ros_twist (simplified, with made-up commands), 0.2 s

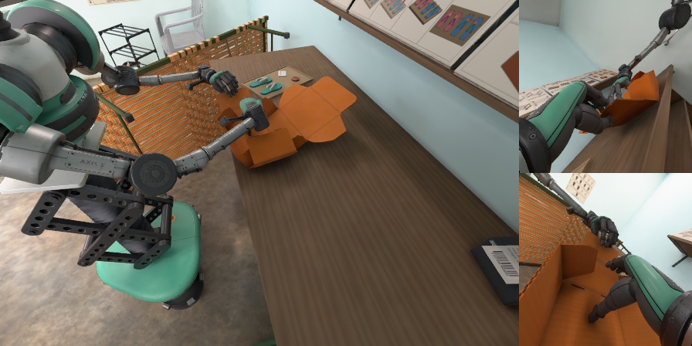R 554 128 841, 0 45 -89, 0 89 45, 96, tips 15 -12 123, 21 104 125, 4 107 126, -12 107 122, -28 104 102. L 512 263 873, 49 -71 -50, -12 52 -85, 10, tips 15 -34 124, 21 -58 126, 4 -60 126, -13 -59 122, -27 -62 109. Base. Camera 476 -617 1369, 10 66 -75, 98 -20 -4

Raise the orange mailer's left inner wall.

right_twist: {linear: {x: 0.000, y: 0.000, z: 0.000}, angular: {x: 0.00, y: 0.00, z: 0.00}}
right_gripper: {position: 0.096}
right_thumb: {thumb_x: 0.000, thumb_y: 0.000, thumb_z: 0.000}
right_index: {index_x: 0.000, index_y: 0.000, index_z: 0.000}
right_middle: {middle_x: 0.000, middle_y: 0.000, middle_z: 0.000}
right_ring: {ring_x: 0.000, ring_y: 0.000, ring_z: 0.000}
right_little: {little_x: 0.000, little_y: 0.000, little_z: 0.000}
left_twist: {linear: {x: 0.024, y: 0.006, z: -0.002}, angular: {x: -0.01, y: 0.00, z: -0.13}}
left_gripper: {position: 0.001}
left_thumb: {thumb_x: 0.001, thumb_y: -0.016, thumb_z: 0.000}
left_index: {index_x: 0.000, index_y: 0.022, index_z: 0.000}
left_middle: {middle_x: 0.000, middle_y: 0.021, middle_z: 0.000}
left_ring: {ring_x: 0.000, ring_y: 0.020, ring_z: 0.000}
left_little: {little_x: 0.000, little_y: 0.017, little_z: 0.000}
cmd_vel: {linear: {x: 0.000, y: 0.000}, angular: {z: 0.00}}
